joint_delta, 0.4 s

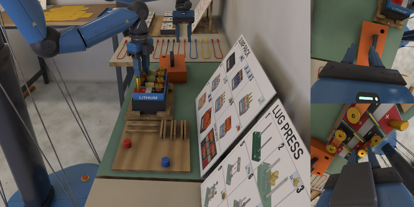R joints -27 11 94 0 -105 69, 454 -22 121, 0 0 -100, -67 -74 0, 33. L joints 9 37 57 24 -98 81, 636 218 160, -2 -41 -91, -100 4 0, 40. Torso joints 843. Base. Camera 513 -1028 570, -1 86 -51, 100 -1 -4

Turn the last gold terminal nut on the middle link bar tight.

R499498499499505001500 L500500499500500500500 B500500500
